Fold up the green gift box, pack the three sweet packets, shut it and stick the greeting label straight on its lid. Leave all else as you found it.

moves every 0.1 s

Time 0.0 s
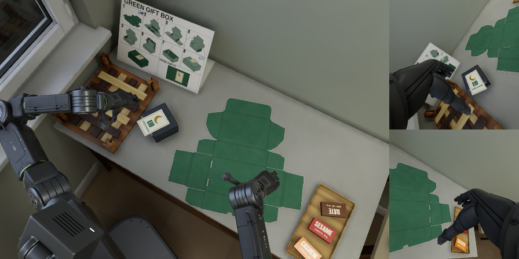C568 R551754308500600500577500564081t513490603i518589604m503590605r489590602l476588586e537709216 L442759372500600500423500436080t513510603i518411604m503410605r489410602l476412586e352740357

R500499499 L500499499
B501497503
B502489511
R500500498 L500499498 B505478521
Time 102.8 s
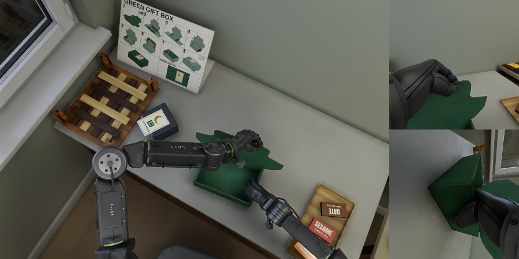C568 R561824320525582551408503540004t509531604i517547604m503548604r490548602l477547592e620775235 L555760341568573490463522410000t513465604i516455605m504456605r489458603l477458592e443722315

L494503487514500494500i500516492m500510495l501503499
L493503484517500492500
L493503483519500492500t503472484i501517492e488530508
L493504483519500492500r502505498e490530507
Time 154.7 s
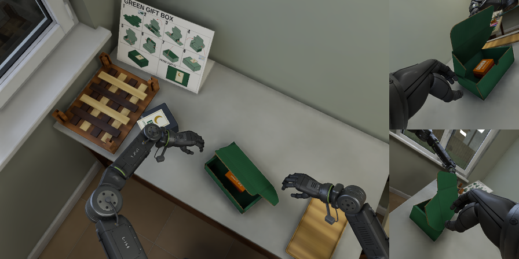C568 R583781308461592503425466557028t513519604i518559605m503560605r489560602l477562592e648773232 L503797349542589485411537472024t513479604i517443605m503442605r489442602l477440592e436743288

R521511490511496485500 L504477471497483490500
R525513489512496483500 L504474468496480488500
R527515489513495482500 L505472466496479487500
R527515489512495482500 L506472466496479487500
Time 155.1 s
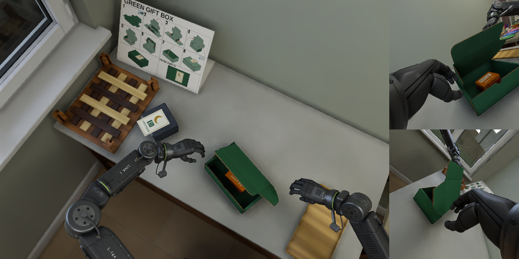C568 R592786306478596515417474549028t513519604i518559605m503560605r489560602l477562592e651771226 L505788339556583493425546452024t513479604i517443605m503442605r489442602l477440592e423740278

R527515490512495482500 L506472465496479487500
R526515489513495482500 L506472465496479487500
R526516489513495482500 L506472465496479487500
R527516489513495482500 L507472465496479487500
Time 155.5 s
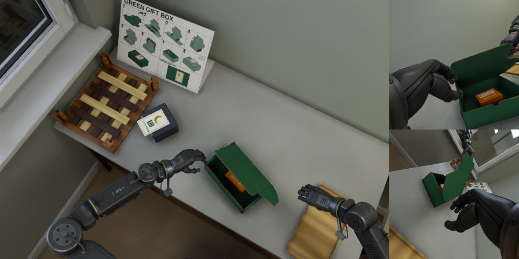C568 R601791303496596529410484541028t513519604i518559605m503560605r489560602l477562592e653768218 L508779329568574505446553435024t513479604i517443605m503442605r489442602l477440592e413742266

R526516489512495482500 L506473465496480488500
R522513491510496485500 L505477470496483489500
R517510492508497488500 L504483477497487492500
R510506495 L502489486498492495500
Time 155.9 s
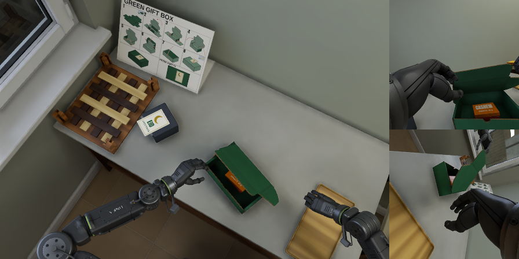C568 R608795301510591539407495536028t513519604i518559605m503560605r489560602l477562592e655764211 L510772320574566515466556424024t513479604i517443605m503442605r489442602l477440592e407744257

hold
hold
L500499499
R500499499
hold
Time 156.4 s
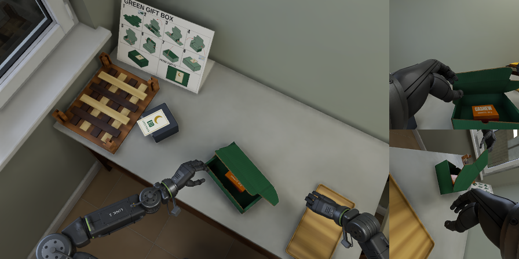C568 R609796301511591540406496535028t513519604i518559605m503560605r489560602l477562592e655763209 L510771319574565516468555423024t513479604i517443605m503442605r489442602l477440592e407745256

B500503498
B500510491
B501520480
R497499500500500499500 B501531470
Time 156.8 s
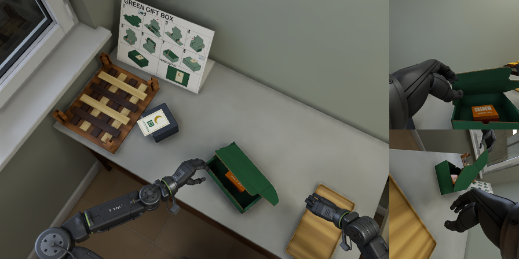C568 R609796298513591540408496539028t513519604i518559605m503560605r489560602l477562592e652763206 L510771321575565513465555424024t513479604i517443605m503442605r489442602l477440592e405745260

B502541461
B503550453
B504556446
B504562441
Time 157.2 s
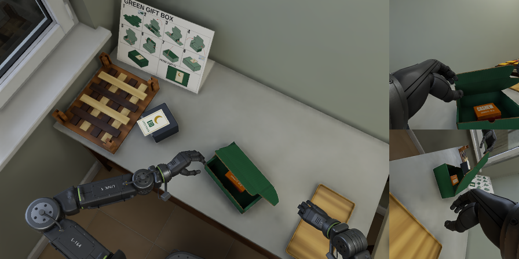C568 R601796291519591538414496552028t513519604i518559605m503560605r489560602l477562592e632763195 L506771328576565502455555430024t513479604i517443605m503442605r489442602l477440592e395745281

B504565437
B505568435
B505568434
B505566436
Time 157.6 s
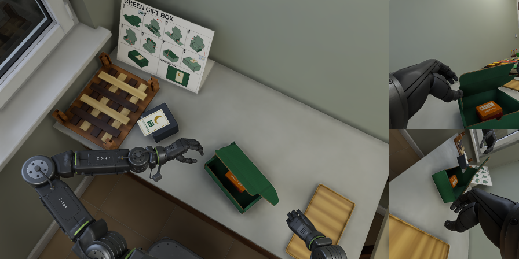C568 R589796283526591533426497567028t513519604i518559605m503560605r489560602l477562592e603763182 L504771337575565488442555440024t513479604i517443605m503442605r489442602l477440592e386745313

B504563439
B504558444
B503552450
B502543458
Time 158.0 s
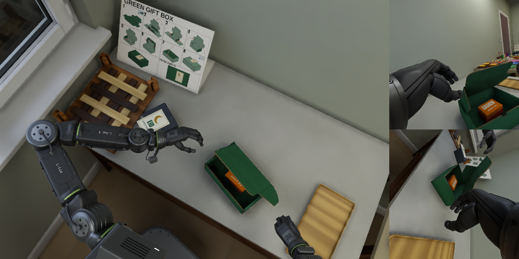C568 R580796278531591529437497577028t513519604i518559605m503560605r489560602l477562592e575763176 L503771344572565477434556449024t513479604i517443605m503442605r489442602l477440592e383745341

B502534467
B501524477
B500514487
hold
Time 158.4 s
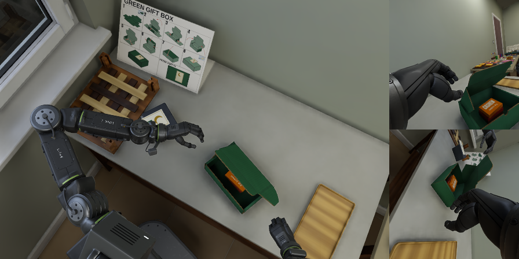C568 R575796277533591526443497582028t513519604i518559605m503560605r489560602l477562592e562763175 L504771348570565471430555454024t513479604i517443605m503442605r489442602l477440592e384745354

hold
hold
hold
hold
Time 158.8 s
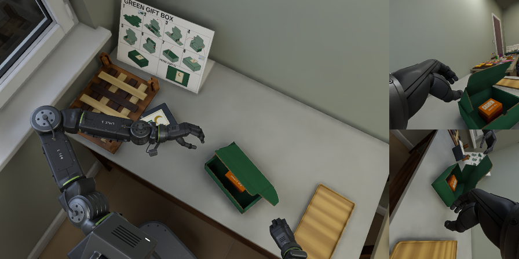C568 R576796276532591527443496582028t513519604i518559605m503560605r489560602l477562592e562763175 L504771348570565472430555454024t513479604i517443605m503442605r489442602l477440592e383745354

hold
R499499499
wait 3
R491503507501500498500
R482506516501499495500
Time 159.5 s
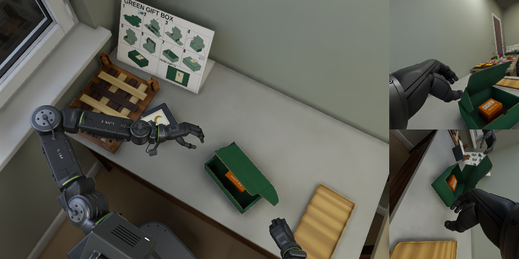C568 R576796276533591527443497582028t513519604i518559605m503560605r489560602l477562592e562764175 L504771348570565472430555454024t513479604i517443605m503442605r489442602l477440592e383745354

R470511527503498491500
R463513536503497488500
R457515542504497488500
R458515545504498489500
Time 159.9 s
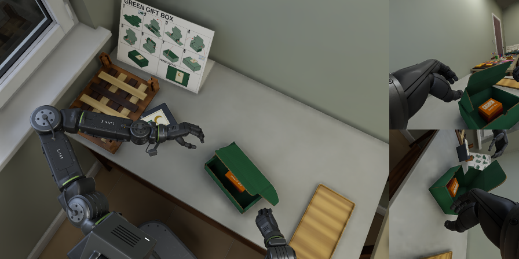C568 R565800287542586530440501580028t513519604i518559605m503560605r489560602l477562592e565771183 L504771348570565472430555454024t513479604i517443605m503442605r489442602l477440592e383745354

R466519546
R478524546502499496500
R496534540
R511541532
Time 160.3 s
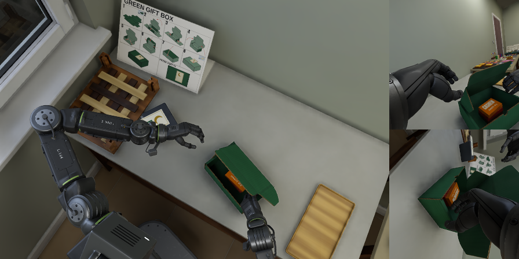C568 R557808302547582533439503580028t513519604i518559605m503560605r489560602l477562592e565783199 L504771348570565472430555454024t513479604i517443605m503442605r489442602l477440592e383745354

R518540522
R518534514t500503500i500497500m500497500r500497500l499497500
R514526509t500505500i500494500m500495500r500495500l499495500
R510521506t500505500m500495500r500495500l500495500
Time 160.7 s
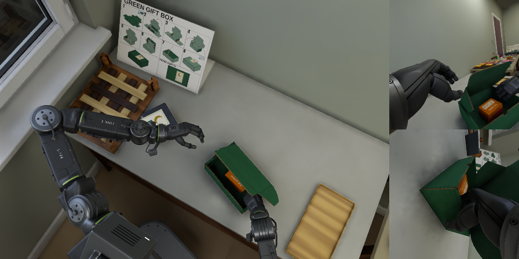C568 R562819309546582533439503579023t513521604i518557606m503557605r489558602l477559592e564788204 L504771348570565472430555454024t513479604i517443605m503442605r489442602l477440592e383745354

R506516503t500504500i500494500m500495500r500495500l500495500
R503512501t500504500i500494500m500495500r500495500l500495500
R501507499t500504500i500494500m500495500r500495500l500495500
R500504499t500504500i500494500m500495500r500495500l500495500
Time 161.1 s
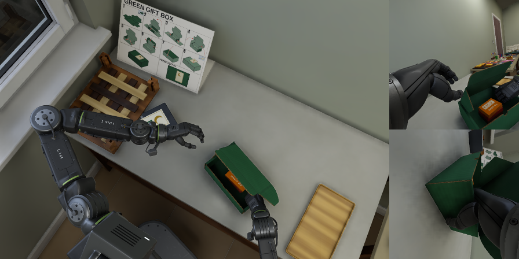C568 R563824310547582533439503579011t513526605i518549606m503551605r489551602l477553592e563790204 L504771348570565472430556454024t513479604i517443605m503442605r489442602l477440592e383745354

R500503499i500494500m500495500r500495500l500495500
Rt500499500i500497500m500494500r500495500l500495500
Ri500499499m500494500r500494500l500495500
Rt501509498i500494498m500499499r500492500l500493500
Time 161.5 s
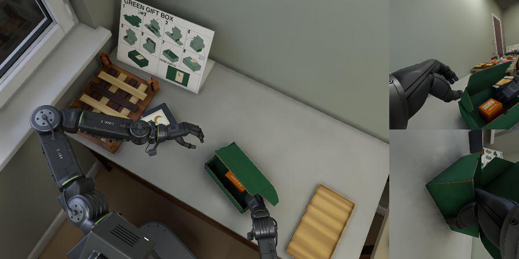C568 R563824310546582533439503579007t512525605i518546606m503545606r489546603l477547592e563790205 L504771348571565472430556454024t513479604i517443605m503442605r489442602l477440592e383745354

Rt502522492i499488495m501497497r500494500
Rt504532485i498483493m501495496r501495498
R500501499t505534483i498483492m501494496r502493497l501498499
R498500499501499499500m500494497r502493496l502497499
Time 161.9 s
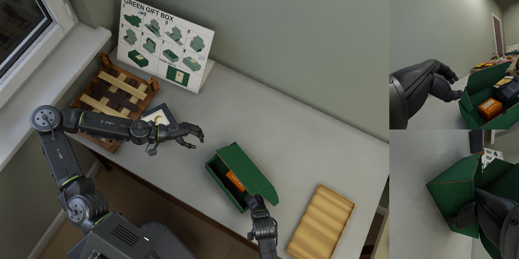C568 R563824310546582533439503579004t513527605i518543606m504544604r489543604l476543592e563790205 L504771348570565472430556454024t513479604i517443605m503442605r489442602l477440592e383745354

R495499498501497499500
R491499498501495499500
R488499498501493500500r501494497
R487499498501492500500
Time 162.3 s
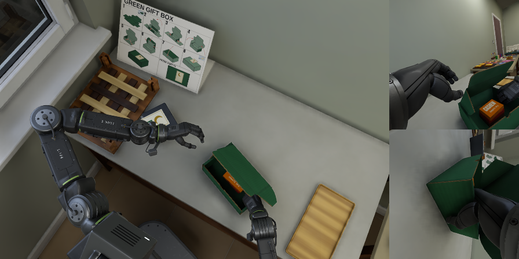C568 R561824309545582535435503576004t513527605i518543606m503544604r490543603l477542592e563790204 L504771348570565472430555454024t513479604i517443605m503442605r489442602l477440592e383745354

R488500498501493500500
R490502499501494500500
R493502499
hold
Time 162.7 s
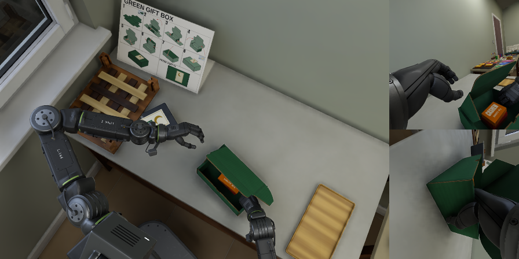C568 R557824309542582538430503571004t513527605i518543606m503544604r490543603l477542592e563789204 L504771348570565472430556454024t513479604i517443605m503442605r489442602l477440592e383745354

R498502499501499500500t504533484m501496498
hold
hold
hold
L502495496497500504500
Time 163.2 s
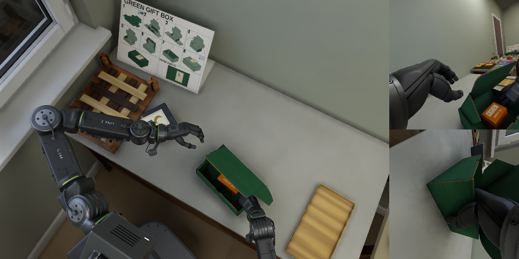C568 R557824309542582538430504571004t513527605i518543606m504544604r490543603l477542592e563789204 L504771348570565472430556454024t513479604i517443605m503442605r489442602l477440592e383745354

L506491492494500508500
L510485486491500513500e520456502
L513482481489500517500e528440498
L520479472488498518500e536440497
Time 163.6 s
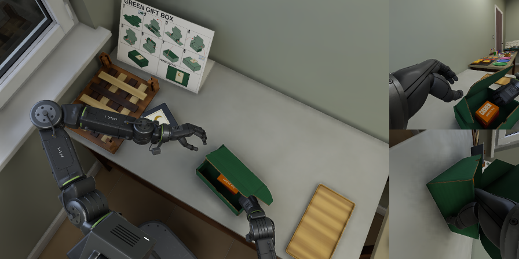C568 R557824309542582538430504571004t513527605i518543606m504544604r490543603l477542592e563789204 L506768344563570465425543450024t513479604i517443605m503442605r489442602l477440592e389733355

L527479462488496516500e544450499
L534483451492494510500e552473507
L538489443496493503500e561490512
L539497439502492494500e570505516
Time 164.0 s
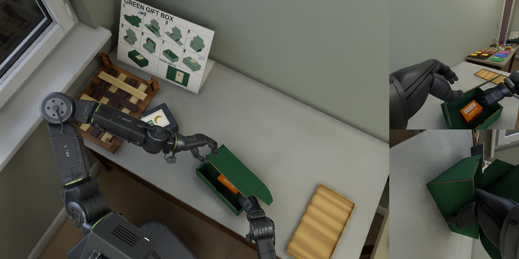C568 R557824309542582538430504571004t513527605i518543606m504544604r490543603l477542592e563789204 L516763331554575461423526443024t513479604i517443605m503442605r489442602l477440592e404721356

L538503439506491487500e581513513
Rt504533483i498484493m499497499r501493496l502497499 L538511443510492482500e589522509
L537517450511494480500t500497500i500503500m500503500r500503500l500503500e590529502
L533521463511497482500t500495500i500505500m500505500r500505500l500505500e576532498
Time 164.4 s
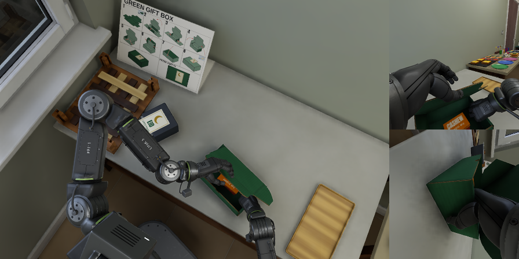C568 R557824309542582538430504571004t513527605i519544606m503544605r490543603l477542592e563789204 L529766313567569474433543439023t513478604i517443605m503443605r489442602l477441592e431725359

L527521477509499485500t500495500i500505500m500505500r500505500l500505500e556529495
L517515488t500496500i500505500m500505500r500505500l500506500e532521497
L509508495t500496500i500505500m500505500r500505500l500506500
Lt500496500i500505500m500505500r500505500l500506500
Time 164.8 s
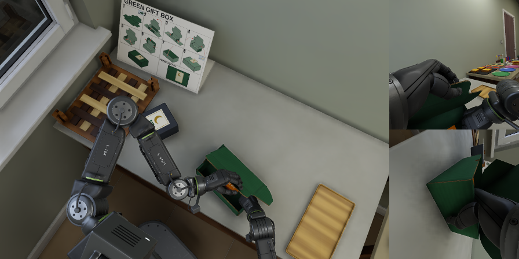C568 R557824309542582538430503571004t513527605i519543606m503544605r490543603l477542592e563789204 L537771307576562480440555443010t513473604i517450605m503449605r489449602l477448592e446733358

Lt500496500i500506500m500505500r500505500l500506500
Lt500496500i500506500m500505500r500505500l500506500
Lt500495500i500506500m500505500r500505500
Lt500495500m500504500r500504500
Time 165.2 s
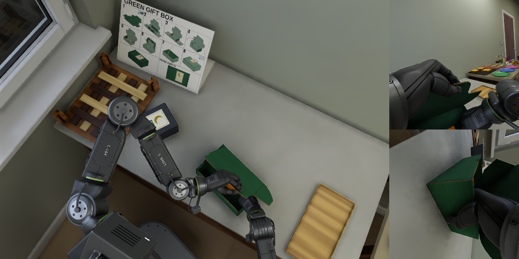C568 R557824309542582538430503571004t513527605i519544606m503544605r490543603l477542592e563789204 L537771307576562480440556443001t513469605i517455606m503455606r489455602l477455592e446733358

L499500500t500493497i500505498m500501499r500506500l500505500
Ri497484492l503496498 Lt502480491i499509496m500504497r501503499
Lt504470484i499514493m501506496r501505498
Lt504467482i499514493m501506496r501505497l501502499
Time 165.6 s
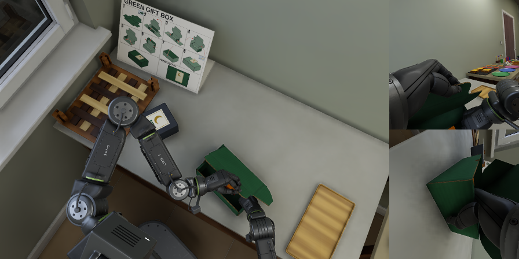C568 R557824309542582538430503571004t513527605i518543606m503544605r490543603l477542592e563789204 L537771307576562480440556443000t513469605i517459605m503457604r489457603l476458593e446733358

Lt504467482i499516492m501507497l502503499
Li500518492
Rt504533484l502497499 Ll502503499
L502496503501499498500m499508496
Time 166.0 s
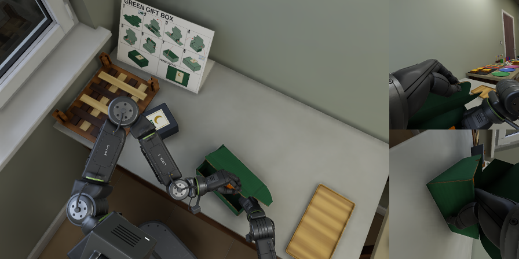C568 R557824309542583538430504571004t513527605i518543606m503544605r490543603l477542592e563789204 L537771307576562480440556443000t513467604i517458605m505457605r489458602l476459593e446733358

L508490508504499495500
L515486514505499494500
L520484519505500495500e497495500
L521487521504500496500e499497499
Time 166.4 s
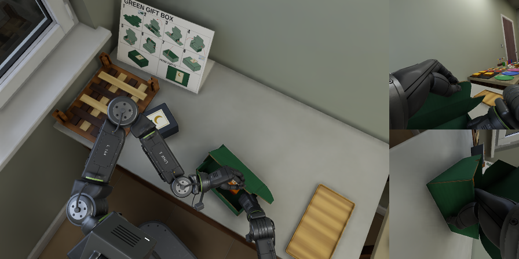C568 R557824309542582538430504571004t513527605i518543606m503544605r489543603l477542592e563789204 L541767311579559483443561446000t514467604i517457606m502458604r489459602l477460592e445733359

L520491519504500495500e500499500
L515499515506499493500t503469483i499520490r501502499l500501499
L508507508509499490500
L502514502512499488500
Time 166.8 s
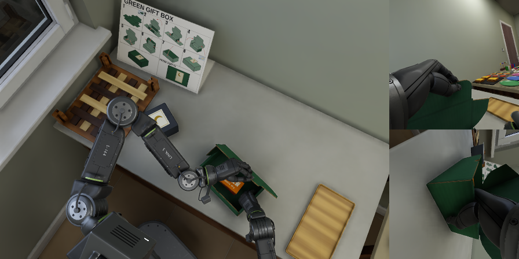C568 R557824309542582538430504571004t513527605i518544606m503544605r489543603l477542592e563789204 L547765316583554487448569450000t515465604i517455606m502458605r490460602l477461591e446734359

L499520499513499486500t501471484i498522489
L503524502513499487500t501472484i498522490e509540503
L513526510512497490500e511540501
L526528523510495493500e514533498
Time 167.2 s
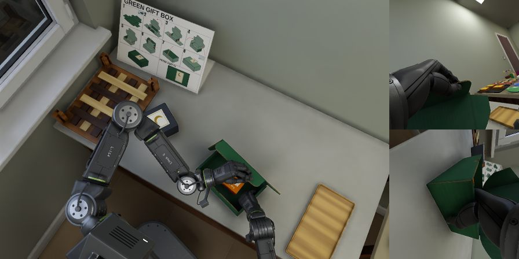C568 R557824309542582538430504571004t512527605i518544606m503544605r489543603l477542592e563789205 L547769317590543495459583462000t514468604i518458605m502456605r489456603l476457593e448744360

L538526534507494496500i498516492e517525495
L544530540504494499500t505466482i499512494m502508496e522522492
Rt503533484i498485493m501498499r501492496 L546536542502494502500e523523489
L541540538500494503500t506466482i498515492m502511495r501508496e524524488
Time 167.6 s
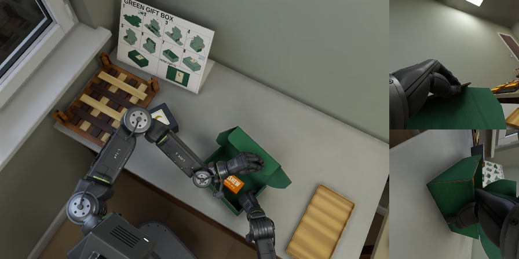C568 R557824309542583538430504571004t513527605i519543606m503544605r489543603l477542592e563789205 L560776329592538505465588468000t511469605i517460605m502454606r489452604l476453594e454751358

L532540529499494504500e522522488
L523536520498495503500e518520489
L517531514498496503500e515518490
L511525508r501506497l503507498e511514492
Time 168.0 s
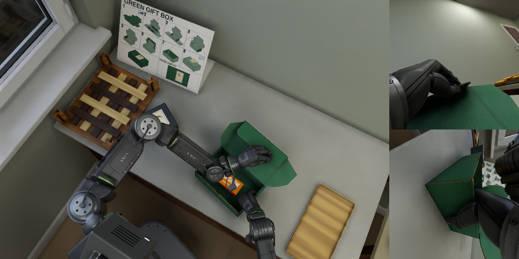C568 R557824309542582538429503571004t513527605i521543606m504544605r489543603l477542592e563789204 L570786339591540510465588467000t511469605i518460605m502454606r489453603l475454593e460757354

L506516503498498502500
L496500494498500501500
L483479482497502500500
Ri495485493m500499500r502491495l501496498 L470464470496504499500e480477513
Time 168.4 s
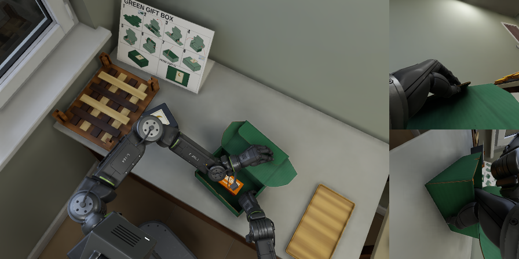C568 R557824309542582538429503571004t513527605i521543605m504544605r489543602l477542592e563789204 L570787339591540510465588467000t511469605i518460605m501454606r489453603l475454594e460757354

Re500502501 L460459461496506499500e476474514
L455465456495507499500e476478512
L452475453494507500500e476488511
L450487453494506501500i498517491m503512493r500505498l503507497e478504510
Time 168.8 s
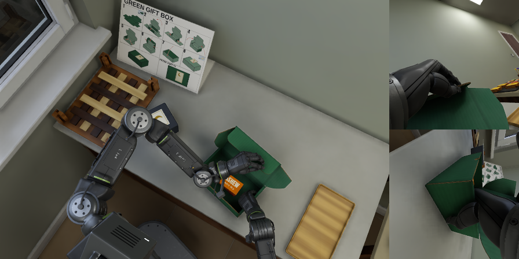C568 R557824309542582538429503570004t512527605i519543606m504544605r488543602l477542592e563789204 L557774326592538504465588467000t511469605i518460605m502454606r489453603l476454594e452750358

L450499453493505502500e480521508
L465502468494504502500e483526506
L491497493m498509496l500506498e489514504
L510493510
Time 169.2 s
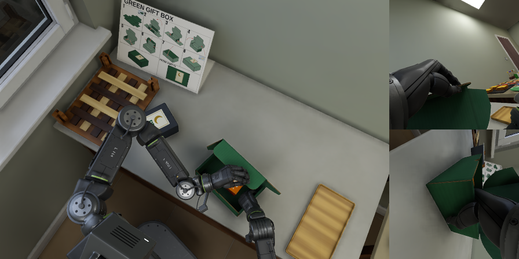C568 R557824309542582538429504571004t512527605i519543606m504544605r488543602l476542592e563789204 L545772315592540500463586465000t512469605i517460605m506456605r489453603l477454593e447755360

L512494513
R501502500
hold
Rt504533483r503490495
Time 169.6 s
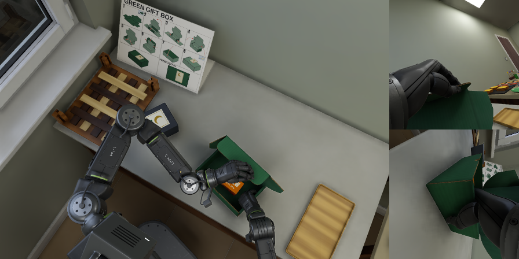C568 R557824309542582538429504571004t512527605i519543606m504544605r488543602l476542592e563789204 L549770318592540498462585465000t512469605i517460605m504456605r489454602l476455593e447754361

hold
Rt502525490i498489495r502493496l502497499
Rt501509498i499496499m500499500r501497499l501499500
Rt500499500i500501500m500501500r500501500l500501500
Rt500499500i501501500m500502500r500501500l500502500
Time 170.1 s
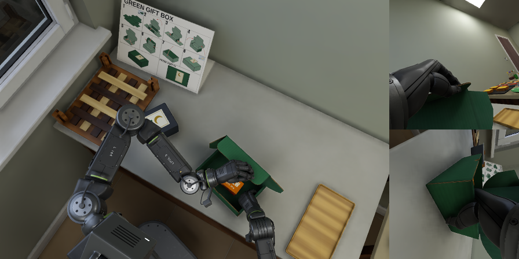C568 R557824309542582538429503571007t512525605i518544606m504545605r488544603l477543592e563789204 L549770318592540498462585465000t512469605i517460605m504456605r489454602l476455593e446754361

Rt500499500i501505501m500503500r500502500
Rt500499499i501504500m500503500r500503500l500503500
Rt500496499i500509499m500506500r500506499l500507500
Rt500491499i500517499m500511500r500513499l499514500 Lt506466481m500508496r501503499l502504499
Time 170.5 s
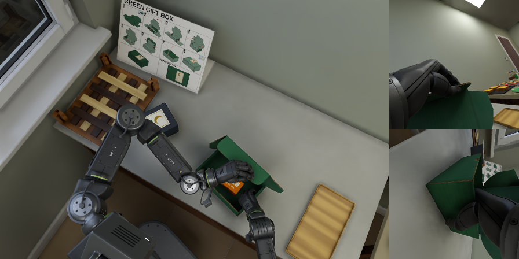C568 R557824309542582538430503571015t512522604i519548606m504550605r488548602l477548592e563789204 L549770318592540498462585465000t512469605i517460605m504456605r489454602l476455593e446754361

Rt500492500i499516498m500512500r501511500l500513500
Rt500497500i499510499r501509500l500508500
Ri499503500r501505500l501507499
hold
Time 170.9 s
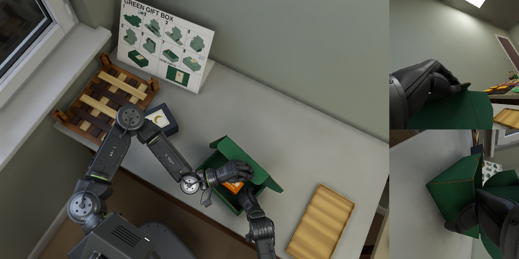C568 R557824309542582538430503571031t512517604i518561605m504561605r489560602l477561592e563789204 L549770318592540498462585465000t512469605i517460605m503456605r489454602l477455593e446754361

R500501499t500501500i500499500
R500497499i500499500r500501500l500501500
R498491497
R495482493
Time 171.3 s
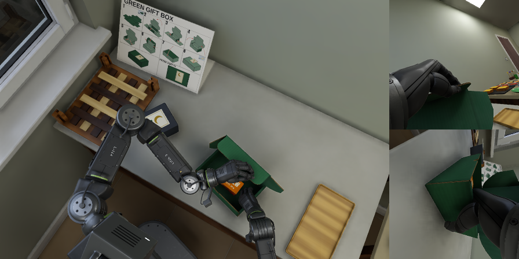C568 R557823309542582538430503571030t512518604i518561605m504561605r489561602l477563591e563789204 L549770318592540498462585465000t512469605i517460605m503456605r489454602l477455593e446754361

R490473488501501500500 Li499518490m501508496r501502500l501504498
R485460482
R484451478501502500500
R492449474503506504500
